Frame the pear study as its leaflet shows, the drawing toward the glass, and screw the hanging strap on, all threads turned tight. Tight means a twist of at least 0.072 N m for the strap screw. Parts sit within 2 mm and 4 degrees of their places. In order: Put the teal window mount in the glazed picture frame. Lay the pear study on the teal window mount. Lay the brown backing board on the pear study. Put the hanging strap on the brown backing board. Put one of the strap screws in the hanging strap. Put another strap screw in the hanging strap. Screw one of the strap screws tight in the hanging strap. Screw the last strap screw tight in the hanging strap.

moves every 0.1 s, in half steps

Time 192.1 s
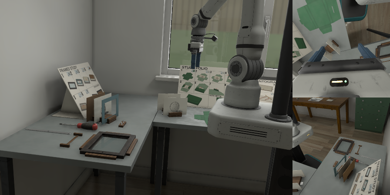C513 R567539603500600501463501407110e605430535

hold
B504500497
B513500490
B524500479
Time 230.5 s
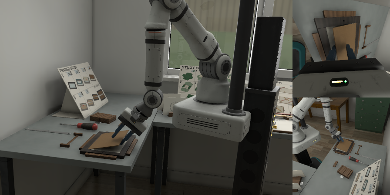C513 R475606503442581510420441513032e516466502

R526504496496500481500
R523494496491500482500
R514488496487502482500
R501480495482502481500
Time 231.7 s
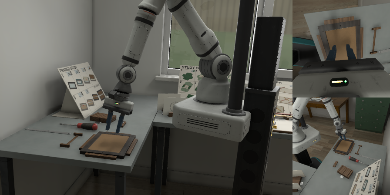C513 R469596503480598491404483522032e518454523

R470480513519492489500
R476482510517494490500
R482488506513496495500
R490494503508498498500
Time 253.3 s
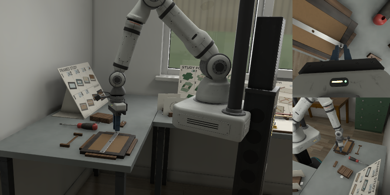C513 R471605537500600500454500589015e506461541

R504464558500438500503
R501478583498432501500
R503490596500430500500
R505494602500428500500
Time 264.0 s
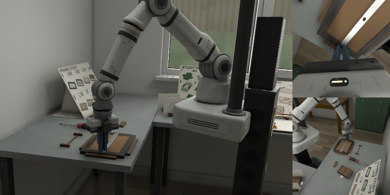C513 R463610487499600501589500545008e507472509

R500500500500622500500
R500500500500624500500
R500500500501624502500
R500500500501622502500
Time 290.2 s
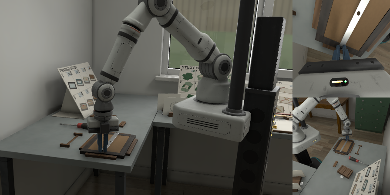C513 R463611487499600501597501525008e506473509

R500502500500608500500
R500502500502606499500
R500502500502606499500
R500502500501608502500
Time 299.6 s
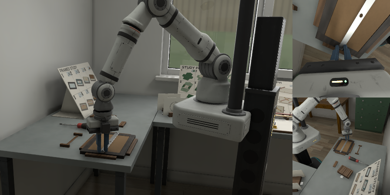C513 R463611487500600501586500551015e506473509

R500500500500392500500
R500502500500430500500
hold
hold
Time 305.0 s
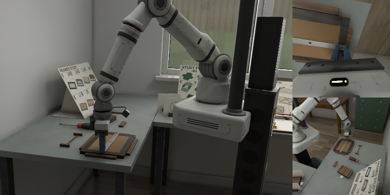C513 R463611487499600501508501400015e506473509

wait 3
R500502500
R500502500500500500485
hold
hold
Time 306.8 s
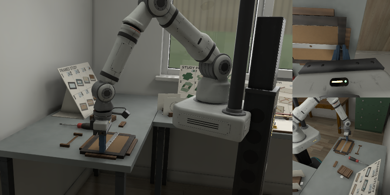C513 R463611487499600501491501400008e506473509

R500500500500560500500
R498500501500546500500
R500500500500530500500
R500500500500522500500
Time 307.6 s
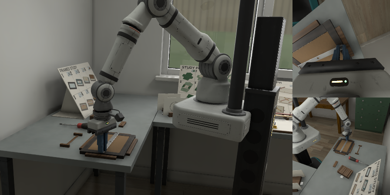C513 R463611487500600501444501417008e506473509

R500500500501548502500
R500500500500536500500
hold
hold
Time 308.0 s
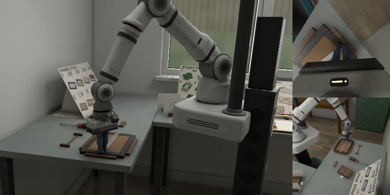C513 R463611487500600501426500432008e506473509

R500500500500544500500
R500500500501590502500
R500500500501610502500
R500500500501604502510
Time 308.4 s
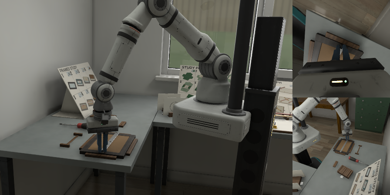C513 R463611487500600501403500476008e506473509

R501500502498568501506
hold
R500500500500504500500
R499500498500492500500
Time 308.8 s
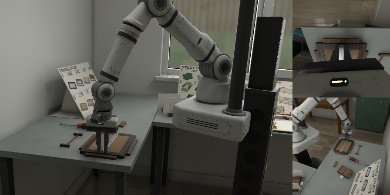C513 R463611487500600501400500506014e506473509

R500500500500456500500
R500500500500414500500
R500500500500392500500
R500500500500396500500
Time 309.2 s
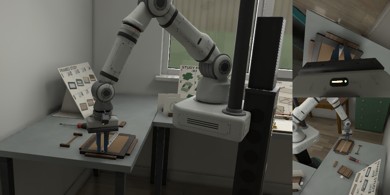C513 R463611487499600501410500457015e506473509

R500500500500434500500
R500500500500474500500
hold
R502500499502500499486
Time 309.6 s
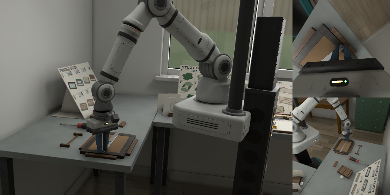C513 R463611487499600501427500432015e506473509

hold
R500500500
hold
hold
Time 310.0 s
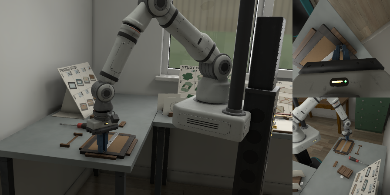C513 R463611487499600501426500432008e506473509

hold
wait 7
R500500500498544501500
R500500500498590501500
R500500500500610500500
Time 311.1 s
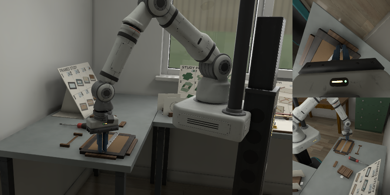C513 R463611487499600500409500458008e506473509

R500500500500604500500
R500500500500460500500
hold
R500500500500442500500
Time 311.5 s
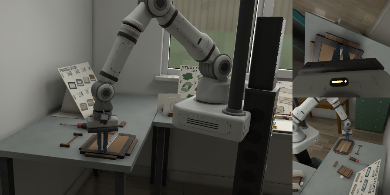C513 R463611487500600501404500471009e506473509

hold
hold
R502500499500526500500
R501500497500554500500
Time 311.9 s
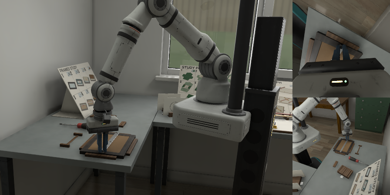C513 R463611487499600501406500465008e506473509

R502500499500566500500
R500500500500562500510
R500500500500540500507
R500500500500508500500
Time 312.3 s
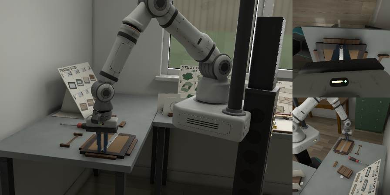C513 R463611486500600500400500505015e506473509

R500500500500458500500
R500500500500414500500
R500500500500392500500
R500500500500396500485
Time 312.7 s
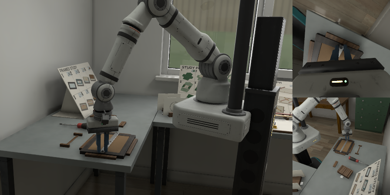C513 R463611486499600501410500457015e506473509

R500500500500434500500
R500500500500474500500
hold
hold
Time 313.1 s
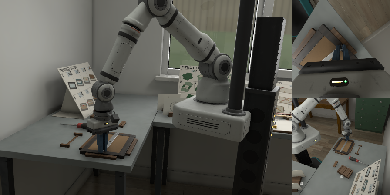C513 R463611486499600501426500432008e506473509

hold
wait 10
R500500500500508500500
R500500500500520500500
R500500500500528500500
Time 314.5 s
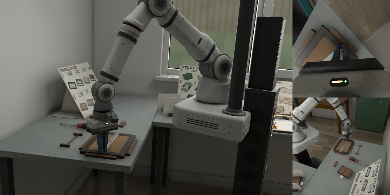C513 R463611487499600501422500437008e506473509

R500500500500532500500
R500500500500532500500
R500500500500532500500
R500500500500532500500
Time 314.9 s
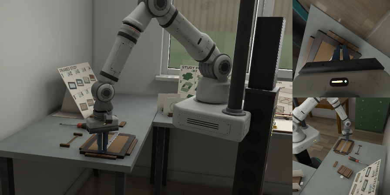C513 R463611486499600501410500456008e506473509

R500500500500532500500
R500500500500532500500
R500500500500532500500
R500500500500532500500
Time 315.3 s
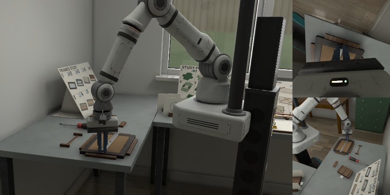C513 R463611486500600501402500478008e506473509

R500500500500532500500
R500500500501532502500
R500500500501532502500
R500500500500532500500
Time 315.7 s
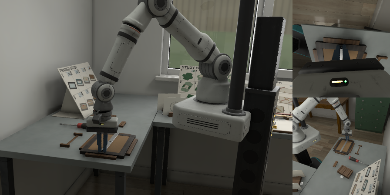C513 R463611486499600501400499501008e506473509

R500500500500532500500
R500500500500532500500
R500500500498532501500
R500500500498526501500
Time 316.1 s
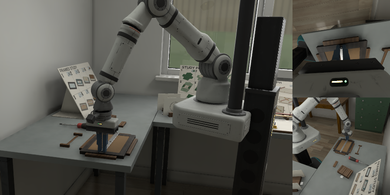C513 R463611486499600500403499524008e506473509

R500500500500514500500
hold
hold
R500500500500500500510
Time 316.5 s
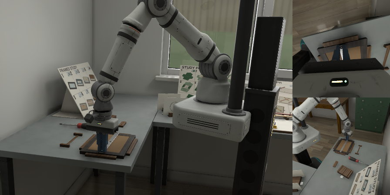C513 R463611486500600500405499530008e506473509

R500500500500500500507
hold
hold
hold
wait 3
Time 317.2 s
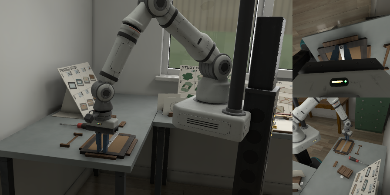C513 R463611486500600500405499530015e506473509

R500500500500474500500
R500500500500430500500
R501500502500398500500
R501500502500386500500
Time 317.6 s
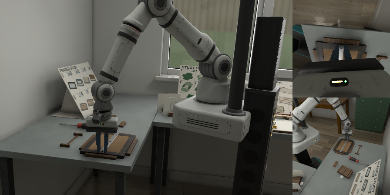C513 R463611487499600501401499489015e506473509

R500500500499384498500
R500500500501408497500
R500500500500454500500
R502500499500486500500
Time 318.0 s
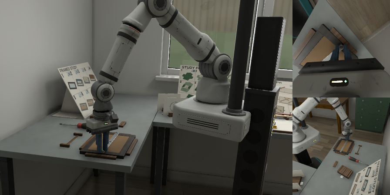C513 R463611487499600501426500433015e506473509

hold
hold
hold
R500500500500502500485
hold
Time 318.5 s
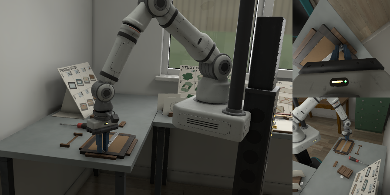C513 R463611487500600501426500433015e506473509

hold
R500500500
hold
hold
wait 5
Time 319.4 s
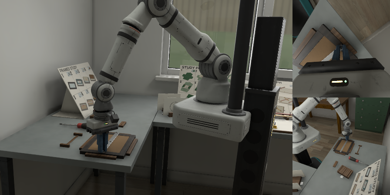C513 R463611487500600501426500433008e506473509

R500500500500514500500
R500500500500538500500
R500500500500556500500
R500500500500550500500
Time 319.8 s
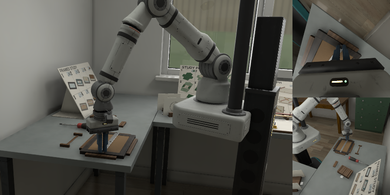C513 R463611487500600501410500456008e506473509

R500500500500526500500
hold
hold
R500500500500500500510
R500500500500500500507
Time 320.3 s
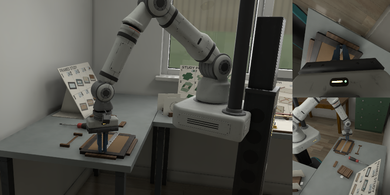C513 R463611487500600501408500462008e506473509

hold
hold
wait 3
R499500498
hold
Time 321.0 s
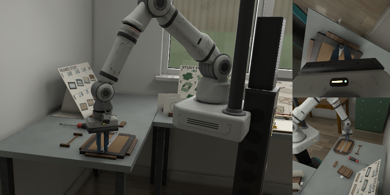C513 R463611486500600501408500462015e506473509

hold
hold
R500500500500456500500
R500500500500410500500
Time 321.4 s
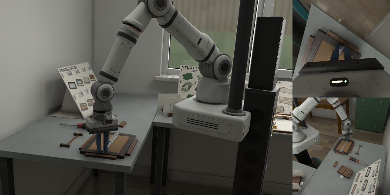C513 R463611486500600501417500444015e506473509

R500500500498388501500
R500500500497386499500
R500500500499388498500
R500500500500396500500
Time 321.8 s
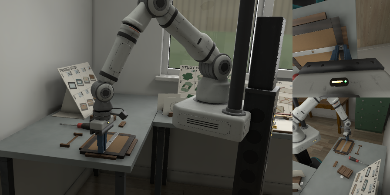C513 R462611486500600500483500401015e506473509

R500500500500432500500
R500500500500472500500
hold
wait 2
R500500500500500500485
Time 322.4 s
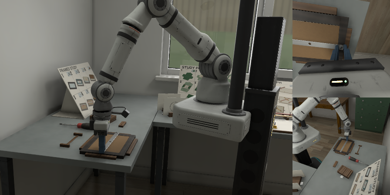C513 R462611486500600500504500400015e506473509

hold
hold
hold
hold
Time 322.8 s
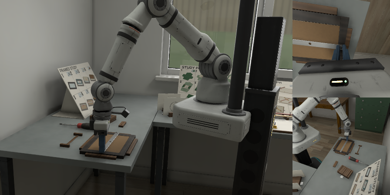C513 R462611487500600500504500400008e506473509

hold
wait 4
R500500500500546500500
R500500500500592500500
R502500499500614500500
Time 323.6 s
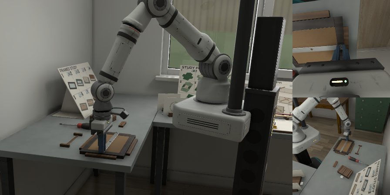C513 R462611487500600500473500404008e506473509

R502500499501614502500
R499500498501614502500
R499500498501610502500
R500500500500584500500
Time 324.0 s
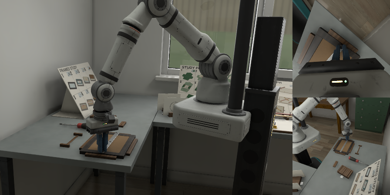C513 R463611486500600501412500453008e506473509

R500500500500556500500
R498500501500542500500
R500500500500538500500
R500500500501538502500
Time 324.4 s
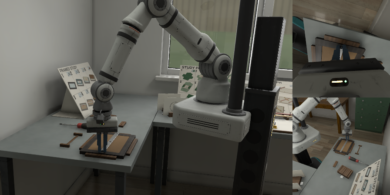C513 R463611486500600501401500487008e506473509

R500500500501544502500
R500500500500568500500
R500500500500588500500
R500500500500566500500
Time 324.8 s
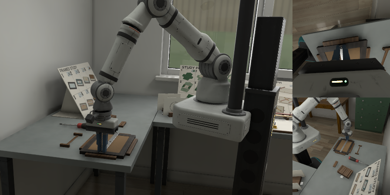C513 R463611486500600501405500532008e506473509

hold
hold
hold
R501500502500500500510
R501500502500500500507
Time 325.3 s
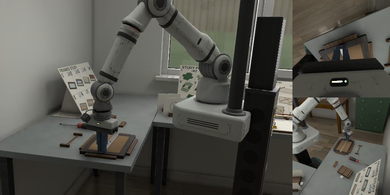C513 R462611486500600501410500543008e506473509

hold
hold
R500500500500484500500
R500500500500454500500
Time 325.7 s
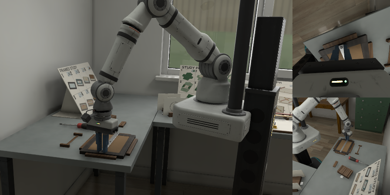C513 R463611487500600501408500540015e506473509

R500500500500430500500
R500500500500422500500
R502500499500422500500
R502500499500424500500
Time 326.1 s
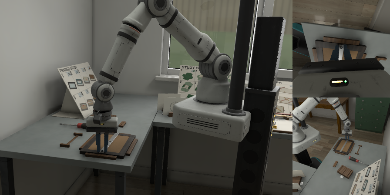C513 R463611487499600501401500488015e506473509

R500500500499440498500
R500500500499470498500
R500500500500492500500
hold
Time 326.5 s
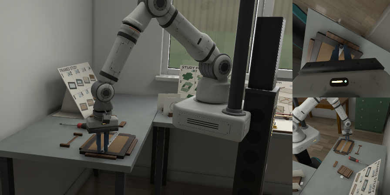C513 R463611487500600501408500462015e506473509

hold
hold
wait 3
R500498500500496500503
R500490500500480500503
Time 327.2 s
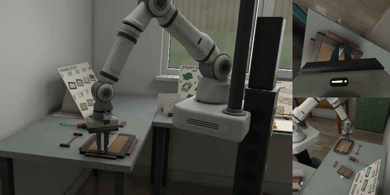C513 R463611486500600501408500461015e506473509

R500480500500458500505
R500472504500436500500
R501470509499420498500
R503478521499412498500
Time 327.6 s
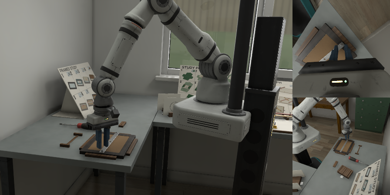C513 R463606487499600501432500427020e508469511

R505488532497410499500
R505494539498410501500
R506498541500410500500
R507498543500408500500
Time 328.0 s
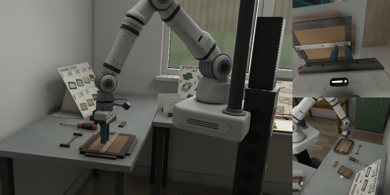C513 R464604494499600500482499402020e509466515

R507498543500408500500
R507498543500408500500
R507500543500410500500
R507500543500410500500
